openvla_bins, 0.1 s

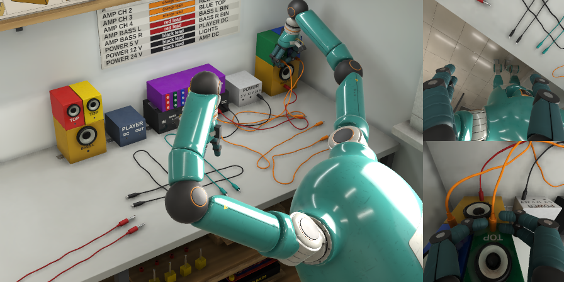R 265 -286 2377, -14 72 68, -80 32 -51, 16, tips 0 -17 130, 12 16 131, -12 16 131. L -17 64 1643, -1 83 56, 45 -50 74, 126, tips 0 75 145, 12 -74 147, -12 -74 147. Base. Camera 1231, 2 -83 -56

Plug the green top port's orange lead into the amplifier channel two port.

128 128 128 128 128 128 35 128 128 128 128 128 128 128 128 128 128 128 128 128 128 128 255 128 128 128 128 128 128 128 128 128 128 128 128
